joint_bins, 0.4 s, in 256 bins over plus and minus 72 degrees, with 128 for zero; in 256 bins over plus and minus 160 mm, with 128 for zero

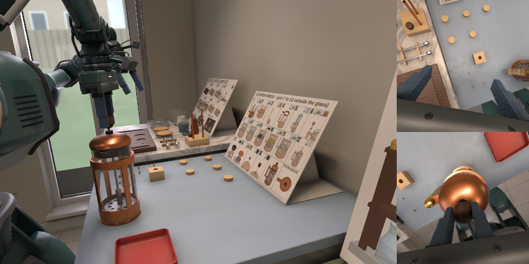R joints 144 17 -113 122 -45 65 102, 279 -28 255, 1 0 -100, -31 -95 0, 28. L joints 122 80 -88 127 -73 90 21, 366 285 309, 36 -21 -91, -49 -87 0, 98. Torso joints 360. Base. Camera 326 -680 367, 26 93 -24, 96 -29 -6

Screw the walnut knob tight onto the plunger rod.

141 121 116 128 142 118 184 101 128 128 128 128 128 128 128 227 128 128 128 128
